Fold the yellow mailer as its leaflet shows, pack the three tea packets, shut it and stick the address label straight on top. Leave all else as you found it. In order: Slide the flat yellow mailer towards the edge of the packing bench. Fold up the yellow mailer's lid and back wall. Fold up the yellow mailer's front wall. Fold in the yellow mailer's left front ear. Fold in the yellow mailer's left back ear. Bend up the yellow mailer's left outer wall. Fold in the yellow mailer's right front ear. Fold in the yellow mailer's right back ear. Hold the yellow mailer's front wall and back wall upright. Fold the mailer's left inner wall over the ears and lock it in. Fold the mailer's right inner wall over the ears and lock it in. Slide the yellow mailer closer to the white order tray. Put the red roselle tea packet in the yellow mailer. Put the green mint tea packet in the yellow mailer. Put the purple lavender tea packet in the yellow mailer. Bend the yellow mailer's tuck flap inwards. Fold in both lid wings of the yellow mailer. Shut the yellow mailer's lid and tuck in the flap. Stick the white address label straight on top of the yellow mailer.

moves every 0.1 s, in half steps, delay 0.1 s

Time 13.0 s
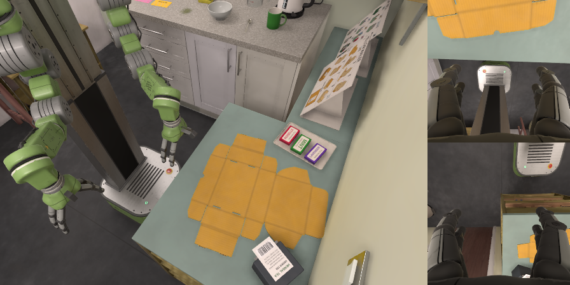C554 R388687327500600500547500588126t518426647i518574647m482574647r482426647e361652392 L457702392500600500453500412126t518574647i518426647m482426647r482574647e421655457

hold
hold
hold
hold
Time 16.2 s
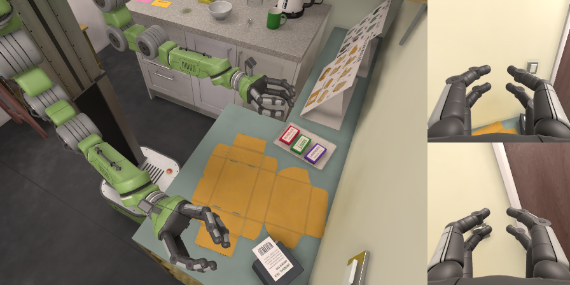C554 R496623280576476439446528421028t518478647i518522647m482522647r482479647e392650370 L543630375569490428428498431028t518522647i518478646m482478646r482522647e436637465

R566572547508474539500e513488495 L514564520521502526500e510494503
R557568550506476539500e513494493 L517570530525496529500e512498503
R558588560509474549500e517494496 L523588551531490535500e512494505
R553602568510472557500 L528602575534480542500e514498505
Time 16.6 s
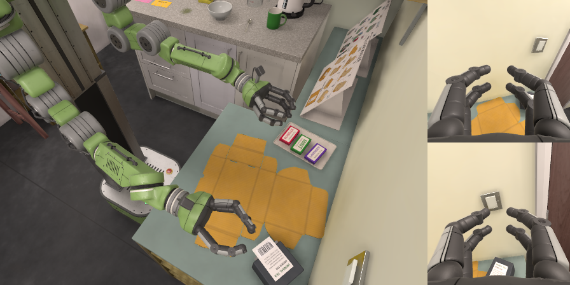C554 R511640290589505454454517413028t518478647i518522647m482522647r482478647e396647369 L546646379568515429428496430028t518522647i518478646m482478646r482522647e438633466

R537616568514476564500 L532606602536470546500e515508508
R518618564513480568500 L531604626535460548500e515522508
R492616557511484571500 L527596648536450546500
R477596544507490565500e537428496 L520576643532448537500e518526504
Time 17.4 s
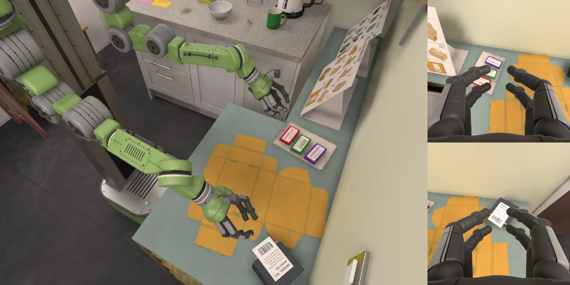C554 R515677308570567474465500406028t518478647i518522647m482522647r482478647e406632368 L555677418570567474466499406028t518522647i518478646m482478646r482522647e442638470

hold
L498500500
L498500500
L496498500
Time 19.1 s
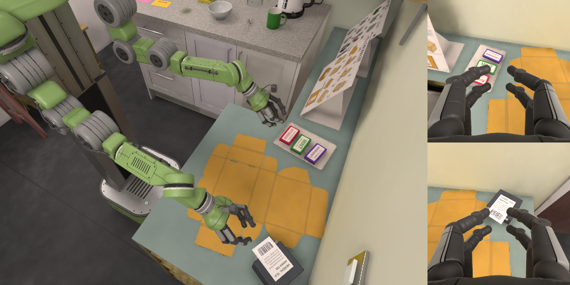C554 R515693308570567474466500406028t518478647i518522647m482522647r482478647e407646368 L554693418570567475466500406028t518522647i518478646m482478646r482522647e442653469

R498544502e504546496 L498544502e504548498
R498542502e504544496 L498544502e504546498
R498540502e504544498 L498542502e504544498
R498542502e504542498 L498542502e504544498
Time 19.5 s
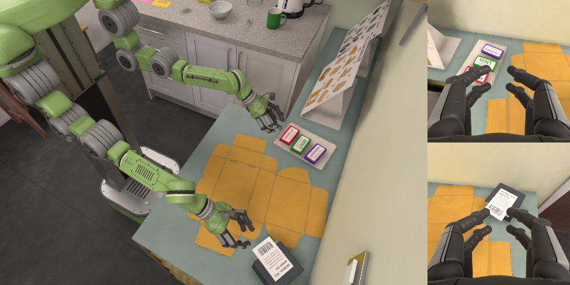C554 R515703308570567474466500406028t518478647i518522647m482522647r482478647e407656368 L554703418570567474466500406028t518522647i518478646m482478646r482522647e442663469

R498544502e504544498 L498544502e504544498
R498540502e504542498 L498542502e504542498
R498540502e504542498 L498540502e504542498
R498540502e504542498 L498540502e504542498
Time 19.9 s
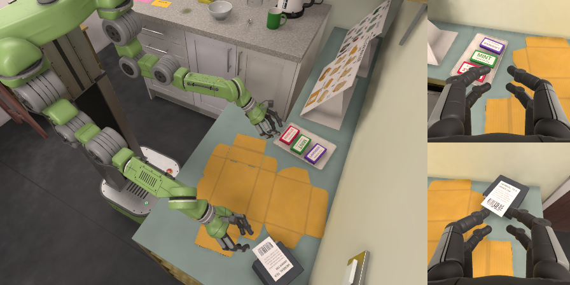C554 R515712308570567474466500406028t518478647i518522647m482522647r482478647e407665368 L554712418570567474466500406028t518522647i518478646m482478646r482522647e442672469

R498542502e504542498 L498542502e504542498
R498536502e504538498 L498538500e504540498
R498530502e504536498 L498530500e504536498
R498520502e504530498 L498520502e504530498
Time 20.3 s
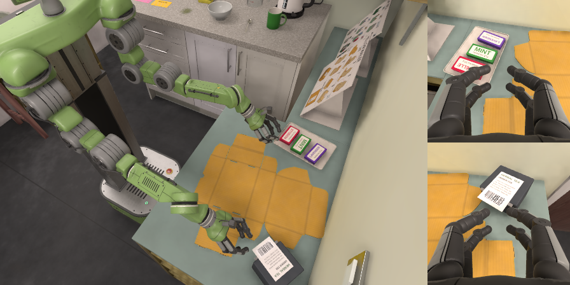C554 R515721308570567474466500406028t518478647i518522647m482522647r482478647e407674368 L554721418570567474466500406028t518522647i518478646m482478646r482522647e442680469

hold
hold
hold
hold
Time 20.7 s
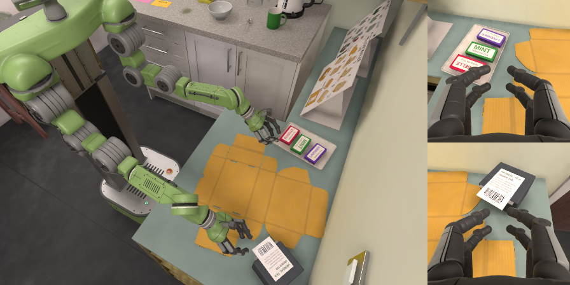C554 R515722308570567474465500406028t518478647i518522647m482522647r482478647e407678368 L554723418570567474466500406028t518522647i518478646m482478646r482522647e442684469

hold
R500522500500500502500e506516497 L500522500e504498498
R500544500e506514497 L502544500e506516497
R502558500 L504556500
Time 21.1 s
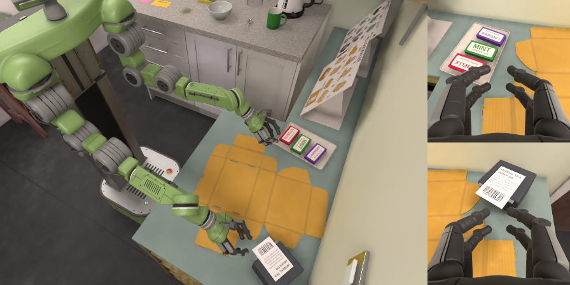C554 R515726308569568474466500406028t518478647i518522647m482522647r482478647e407679368 L554726418570567475466500406028t518522647i518478646m482478646r482522647e442684469

R504554500 L504552502
R500556502500498500500 L500552504
R494550503 L494550503
R481530508 L483530506
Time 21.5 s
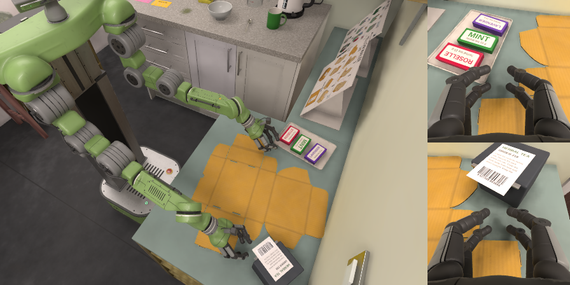C554 R515738308569568475466500406028t518478647i518522647m482522647r482478647e408682367 L555737418570567475466500406028t518522647i518478646m482478646r482522647e443689469

R466510515500502500500 L471510511
R441510522503506506500 L462508514503506506500
R423510528505510513500r500499500 L462508514507512513500
R414510531507512515500 L464508514507512515500r500501500
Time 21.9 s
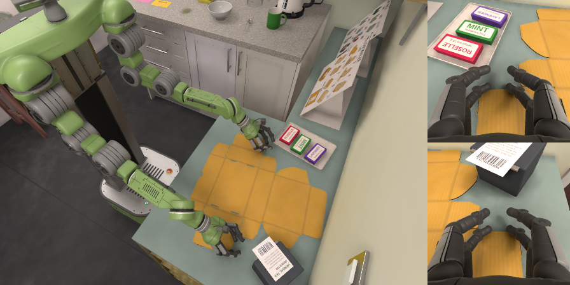C554 R507739311568569474464500407028t518478647i518522647m482522647r482479646e403686370 L550739420568568473463500407028t518522647i518478646m482478646r482521646e439691471

R416510534507512515500 L462508514507512515500e491500509
R420510532506512517500m500501500 L460508514507510515500m500500501e489508509
R426510531507510515500e478496518 L460508514507510515500e489506509
R433510529507508515500e480500514 L460510514507508513500e487508509
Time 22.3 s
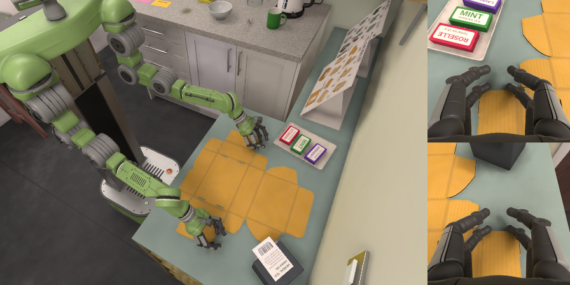C554 R491739317559575471456500410028t518478647i518522647m482522646r482478646e392686378 L542739422559575471456500410028t518522647i518478646m482478646r482522646e436690473

R437510528507506513500 L462510514507506513500e487512509
R443510526505504511500r500500501 L462510516507506513500e487516507
R451510523505504511500 L464510516505504511500r500501501e487516507
R458510520505504511500 L468510517505502511500e487514507
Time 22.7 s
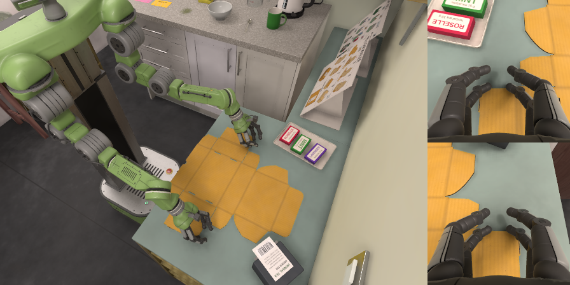C554 R480739323553580472453500412028t518478647i518522647m482522646r482478646e384686384 L535739425552580472452500412028t518522647i518478646m482479647r482522646e433692475

R466510517505502511500r500499501e489506507 L473510513505502509500m500498501e489510505
R477510510m500501501 L481510510
Rr500498501
Lm500498500
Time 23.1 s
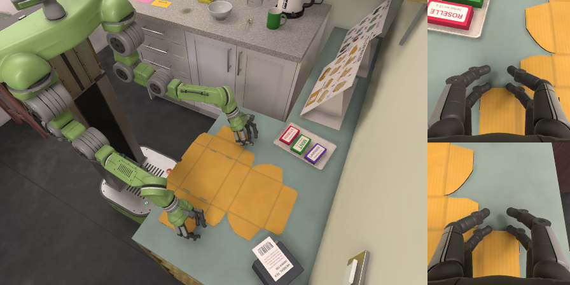C554 R474739325549583473451500413028t518478647i518522647m482522647r482479647e381686386 L531739427549583473451500413028t518522647i518478646m482479647r482522647e431694476

Rm500502500
B499500500
B490500500
Rr500498501 B475500500
B462500500
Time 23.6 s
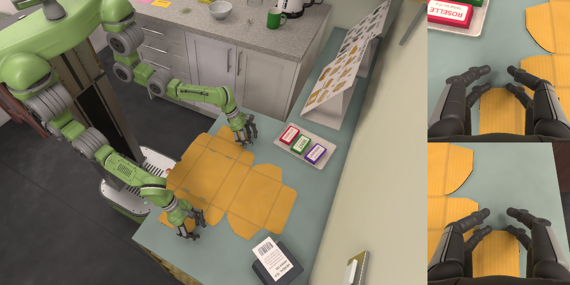C554 R473739326549583473451500413028t518478647i518522647m482523646r482479646e379686386 L530739427549583473452500413028t518522647i518478646m482478646r482522646e430694477

Rr500497501 B458500500
B466500500
Rm500500501 B483500500
Rm500499500 Lr500502500
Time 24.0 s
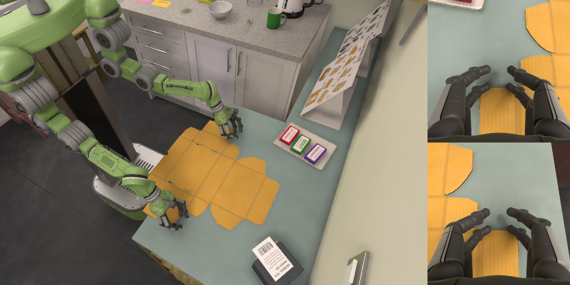C554 R457739335549583473452500413028t518478647i518522647m482523647r482477647e365687394 L513739437549583473451500413028t518522647i518478646m482477647r482522647e416694485

Lm500501500r500501500
hold
Rr500498501
hold
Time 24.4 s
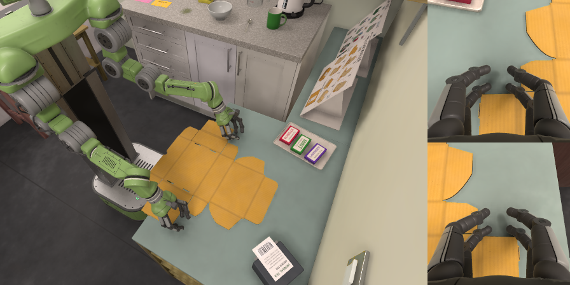C554 R459739333548584473452500412028t518478647i518522647m482522646r482479646e365686394 L516739435549583473451500413028t518522647i518478646m482479646r482521646e416694485

hold
R502466520t500495500i500506500m500506501r500491501 L517472490500500500500t500505500i500495500m500493501r500508501
R502440542t500489500i500511500m500514501r500484501 L534448481498502502500t500511500i500489500m500486501r500516501
R491446567500500500500t500485500i500516500m500517500r500482500 L532450481488506501500t500515500i500485500m500483500r500518500
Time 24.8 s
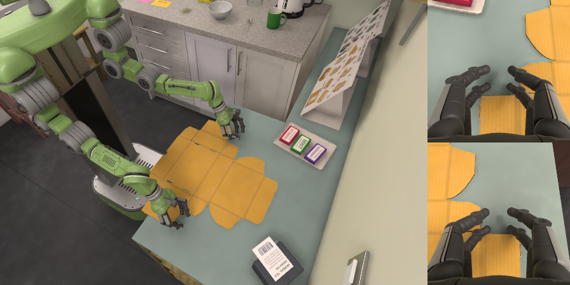C554 R459735336548584473452500413033t518475647i518524647m482524647r482474647e365687395 L518736434549583473451500413033t518524647i518476646m482475647r482525647e417693484

R473480590t500483500i500518500m500518500r500484500 L513480489478512504500m500489500r500511500
R463494603502500502500t500482500i500519500m500517500r500485500 L503490492471516505500r500504499
R461496603t500482500i500519500m500518500r500484500 L503492492471516505500
R464500601502500502500t500485500i500516500m500515500r500485500 L505496490471518505500
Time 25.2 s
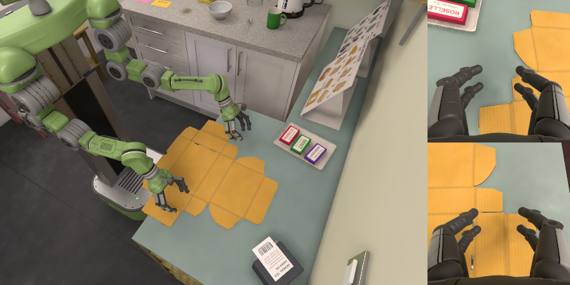C554 R454731354547584473451500413075t518454647i518545647m482545647r482454647e357692402 L521731431543579456444485418058t518537647i518463646m482462647r482538647e422691484

R464504599504500504500i500510499m500510499r500490499 L507496489471518505500
R464504599 L507496491471516505500
R464502601 L507496491469516505500
R462500601502498502500 L505494490469516505500
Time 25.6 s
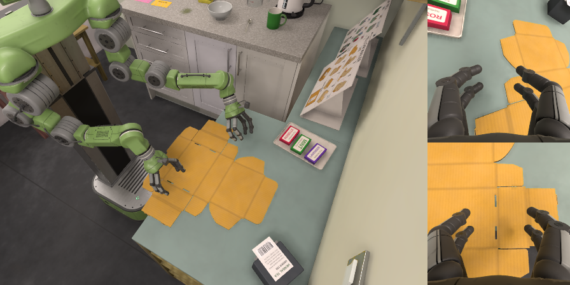C554 R447732375546585474451500413099t518442647i518558647m482558647r482442647e347696409 L523731428533569436436467431059t518538647i518462646m482462647r482538646e427691487

R462500599 L505496492471516505500
R464508595504500502500 L505496490471516505500
R467516587504500502500 L507498491471518505500
R472528559 L507498487473516505500
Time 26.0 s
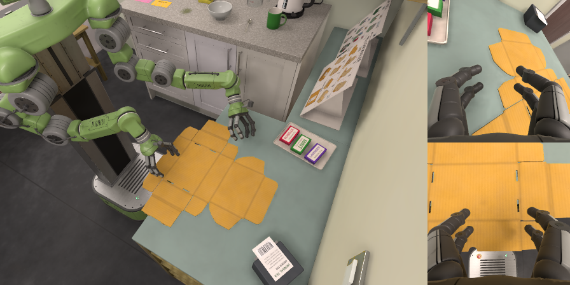C554 R439733395545586475452500412100t518442647i518558646m482558646r482442646e337696411 L524729425522555419430452448059t518538647i518462646m482462647r482538646e433692489

R479538530 L510498481479512504500
R487538511 L513502471488506503500
R494534503 L514504465
R496532500 L509504475
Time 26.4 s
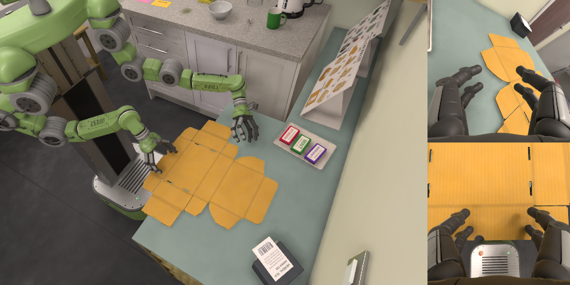C554 R436740401544586476452500412100t518442647i518558646m482558646r482442646e332697410 L527730420514545412428444460059t518538647i518462646m482462647r482538646e442691489

R498528500 L501500486
R498518500 L490500477500508500500
Re514564501 L482500456500514498500e516504480
Re514562501 L477500445500518498500e521502474
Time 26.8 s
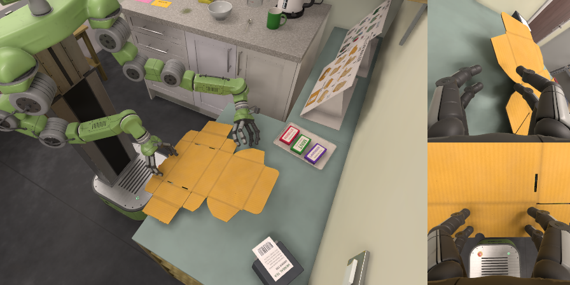C554 R436745401544586476452500412100t518442647i518558646m482558646r482442646e332699410 L527730415511545411426444463059t518538647i518462646m482462647r482538646e444690486

Re514562501 L476500443500520500500e523492472
Rm500500501e514562501 L478498443500520500500
R498500500500500500500 L479500448500518500500
Re514562499 L485498466e514494481
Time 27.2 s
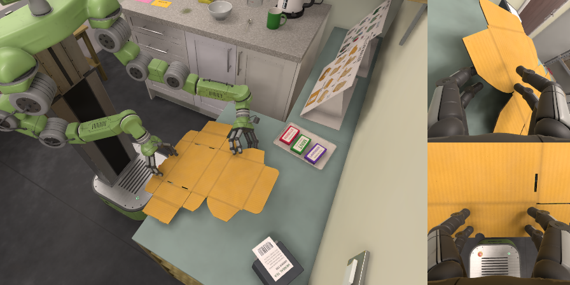C554 R436745401544586476452500412100t518442647i518558646m482558647r482442646e332699410 L522730403499545411422444473059t518538647i518462646m482462647r482538646e449688481

Rm500499500e514562501 L493498489500504500500e505504492
R500498502 Le502504498
hold
R500492502 L498498500
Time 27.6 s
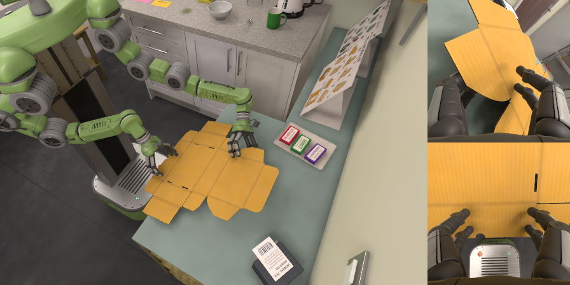C554 R436746401544587476452500412100t518442647i518558646m482558647r482442646e332699410 L521731400496545411421444476059t518538647i518462646m482462647r482538646e451688478

R506460501e514508501 Le502498498
R516428502498500496500
R541428496490500483500
R563448492481500468500
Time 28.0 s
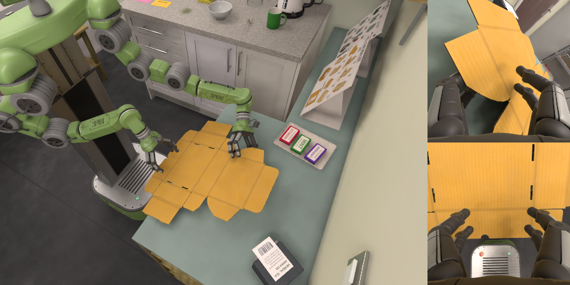C554 R439736401546585475452500412100t518442647i518558646m482558647r482442646e334699410 L521731400496545411421444476059t518538647i518462646m482462647r482538646e451688478

R577472490478500460500
R582488486476500455500
R584508484475500453500
R576524486475500453500 Li500499500
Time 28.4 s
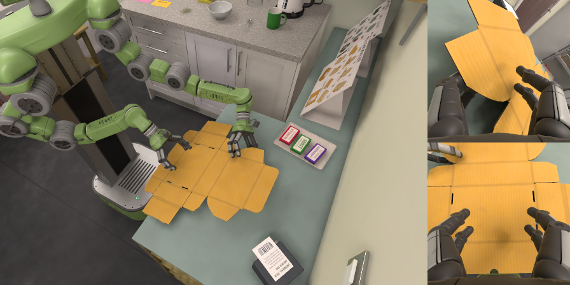C554 R456730398567564463451500413100t518442647i518558646m482558647r482442646e338704410 L521731400496545411421444476059t518538647i518462646m482462647r482538646e451688478

R547536493481498468500
R514542499
R498540502
R496538502 L496494502
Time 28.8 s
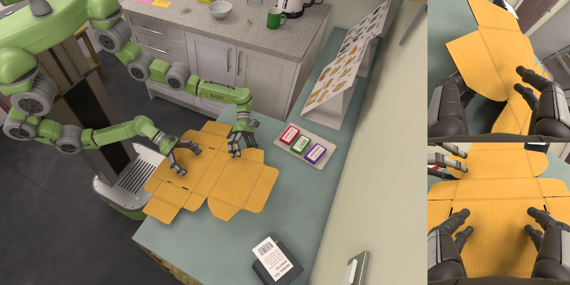C554 R465737396577547457452500412100t518442647i518558646m482558647r482442646e340711410 L521731400496545411421444476060t518538647i518461646m482462647r482538646e451688478

R496534502 L489480507495506493500i500501501
Rm500499500 L481462512487512487500
L472454519482518480500
L464452522480520478500i500505500
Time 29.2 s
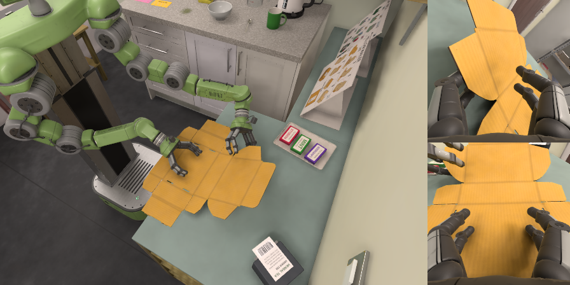C554 R465738397578545457452500412100t518442647i518558646m482560646r482444646e340712410 L518726402493540408417447483064t518538647i518458647m482462647r482538646e449689480

Rr500498501 L457458526479526474500
Rm500497501r500497501 L451466527479530470500i500507499
L451476529477534468500i500508499
R494524497502502504500m500496501r500496500 L447484529477536466500i500508499
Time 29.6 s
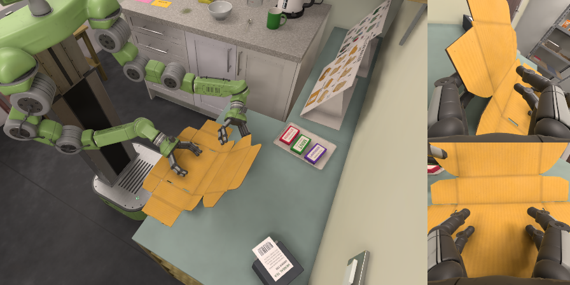C554 R465738397579545458453500412100t518442647i518558646m482560646r482444647e340712410 L509717408483528405407465506063t518538647i518458647m482462647r482538646e445692484

L447492531482534458500i500508499
Rm500496501r500496500 L447500529489530451500i500508499
L449506527496528445500i500508499
Rr500496500 L449512525500528442500
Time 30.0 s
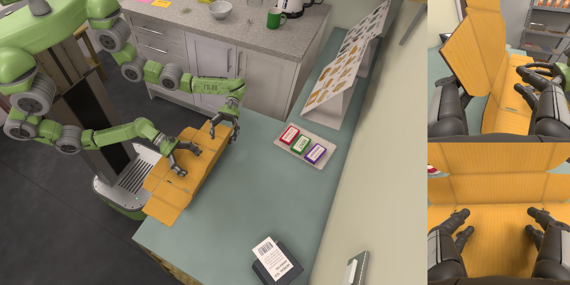C554 R465738397578545458452500412100t518442647i518558646m482559646r482443647e340712410 L498716414471526408405498530060t518538647i518462646m482462647r482538646e442695487

Rm500496501 L453514525504528442500
L455516526506528444500i500505500
L459520524508528446500
Rr500495499 L463524524511528449500
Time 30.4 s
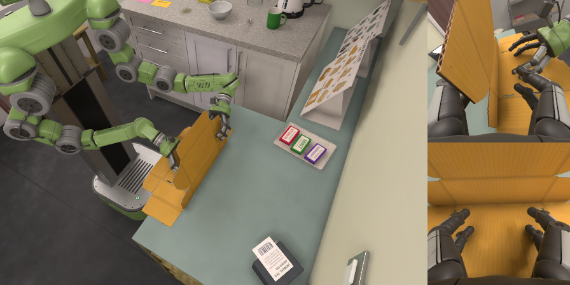C554 R465738397578545458452500412100t518442647i518558646m482559647r482443647e340712410 L488719420468542415419535548058t518538647i518464646m482462647r482538646e434700488

Rm500496501 L468524523515530447500i500503500
L472524521522532444500
L478526520526534438500i500502500
L482526518531536435500
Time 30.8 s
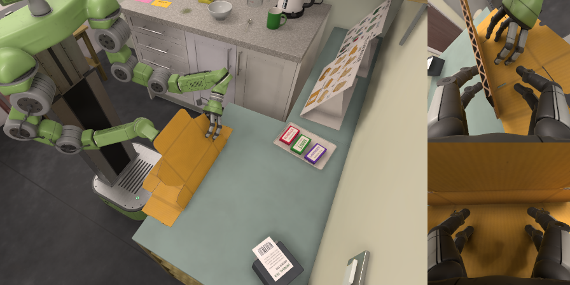C554 R465738397578545457452500412100t518442647i518558646m482558647r482442647e340712410 L481725425472564429450554568057t518538647i518464646m482462647r482538646e427702488

Rm500496500 L488526515533538433500i500501501
L493524511533538435500
Rm500496500 L495522506524526458500
R496524500m500495501
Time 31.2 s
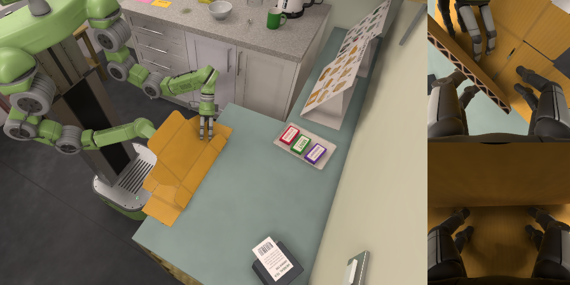C554 R465738397579544457452500412100t518442647i518558646m482559646r482443646e340712410 L481728429493586449495551586069t518538647i518453646m482462647r482538646e421706486

Li500516500
L492516497501500506500i500518500
Rr500494500 L495506491486482537500i500520500e520494504
L500492484471464569500i500522500
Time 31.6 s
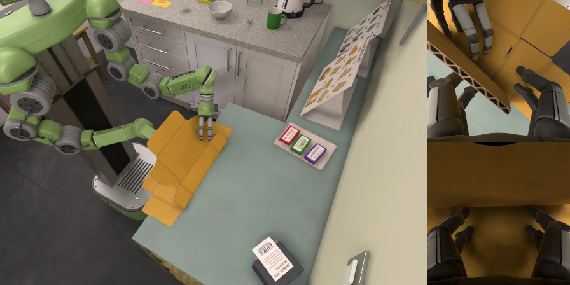C554 R465738397579543457452500412100t518442647i518558646m482559646r482442646e339712410 L481729429492585449494551586069t518538647i518453646m482462647r482538646e420707485

Rm500495501 L512478477465456583500i500520499
Rm500495501 L525468474465456583500
L535466473470458579500i500507499
Rr500495499 L541468470476460576500i500502500
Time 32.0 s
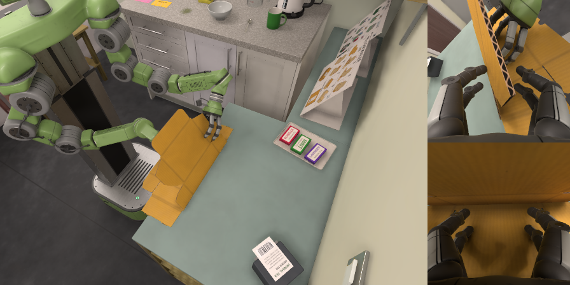C554 R465738396578545457452500412100t518442647i518558646m482558647r482442647e340712410 L483723423469558425441550563049t518538647i518473646m482462647r482538646e428702488

L549470469484462573500i500498500
L556474468488464573500i500495501
L560478466492466576500i500494501
L564482464498464578500i500493500
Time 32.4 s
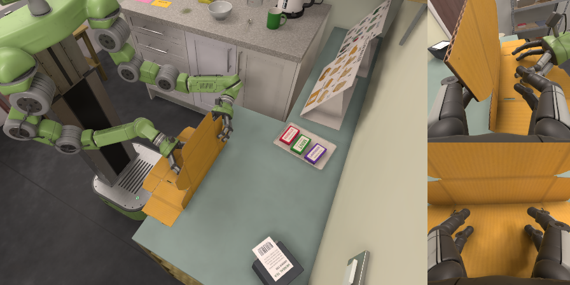C554 R465738396578545457452500412100t518442647i518558646m482558647r482442647e340711410 L493717416466532412410515540051t518538647i518470646m482462647r482538646e437698487

L568492463509460569500i500493500
L564500464516460556500
L540502478513472533500
L519500492507486515500
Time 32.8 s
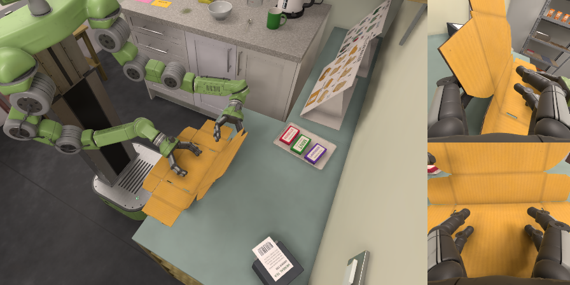C554 R465738396578545457452500412100t518442647i518558646m482558647r482442647e340711410 L505716409477526406405472516058t518538647i518463647m482462647r482538646e445692485

Li500499500
hold
hold
hold
L502500500
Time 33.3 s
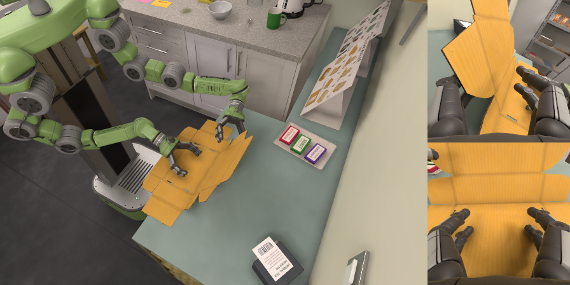C554 R465738396578545457452500412100t518442647i518558646m482558647r482442646e340711410 L507716409479526406406469512059t518538647i518462647m482462647r482538646e445692485

L504500500
hold
hold
hold
L517502552t500495500i500505500m500505499r500495500
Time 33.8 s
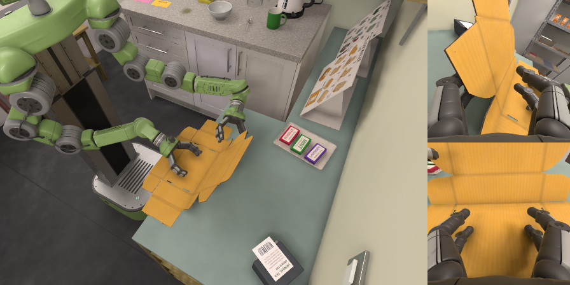C554 R465738396578545457452500412100t518442647i518558646m482558647r482442646e340711410 L507716409479526406406469512059t518538647i518462647m482462647r482538646e446692485

L530502600502504496500t500489500i500511500m500511499r500489500
L512504602516516480500t500489500i500512500m500512500r500488501
R496520502 L479506572532528461500t500493498i500512498m500512498r500489498
R496494500m500495501 L454508552541536450500t500478493i500531489m500531489r500469489
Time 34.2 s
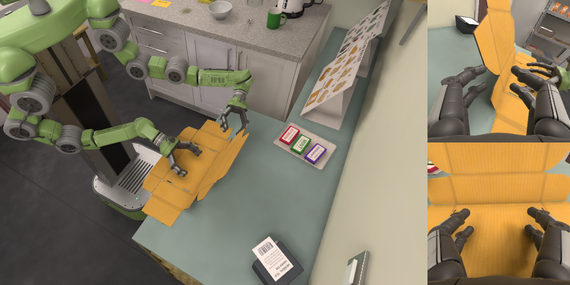C554 R465738397578546457452500412100t518442647i518558646m482558647r482442646e340711410 L510717425476535410404477516039t518527647i518472647m482472647r482528647e449689490

R497468494503500508500 L441510544544538448500t500468486i500543478m500543478r500457478
R503462472517502530500r500498500 L436510536543538450500t500500501i500500501m500499501r500500501
R507476452531502555500m500502499r500503500 L431510527543536452500t500516506i500478509m500480508r500520508
R512490443539500568500m500504499 L419514504545522452500t500516506m500479508
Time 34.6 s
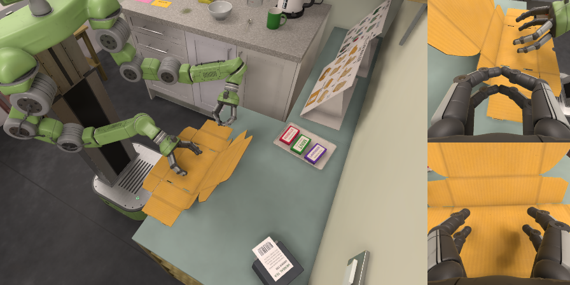C554 R465734393570560461451500413100t518442647i518558646m482554647r482438646e343709411 L498720435475569432407503538003t518513642i518494640m482491641r482509641e440689490

R512496443539498568500r500504500 L404520478547504453500
R506506458529500549500 L390522459549494451500m500496501
R498524482514500524500 L383524450551490449500m500499500
R494542497 L379524465535490449500
